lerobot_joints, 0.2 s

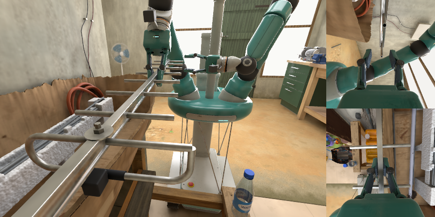R joints -9 24 81 -28 51 15, 620 -217 1033, 48 1 -88, 3 -100 1, 11. L joints -23 28 131 91 69 -61, 307 -139 1048, -23 -97 1, 3 0 100, 48. Torso joints 462. Camera 1027 -123 1117, -91 -16 -37, -17 98 -1
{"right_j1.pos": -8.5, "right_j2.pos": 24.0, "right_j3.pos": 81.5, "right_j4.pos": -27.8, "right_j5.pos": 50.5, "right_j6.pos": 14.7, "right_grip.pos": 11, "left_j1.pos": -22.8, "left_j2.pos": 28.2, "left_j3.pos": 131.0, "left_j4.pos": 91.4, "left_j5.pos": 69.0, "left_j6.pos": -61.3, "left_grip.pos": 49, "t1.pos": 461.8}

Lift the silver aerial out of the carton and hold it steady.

{"right_j1.pos": -8.6, "right_j2.pos": 23.8, "right_j3.pos": 81.7, "right_j4.pos": -27.9, "right_j5.pos": 50.3, "right_j6.pos": 14.9, "right_grip.pos": 0, "left_j1.pos": -22.8, "left_j2.pos": 28.1, "left_j3.pos": 131.0, "left_j4.pos": 91.4, "left_j5.pos": 69.0, "left_j6.pos": -61.3, "left_grip.pos": 49, "t1.pos": 461.9}
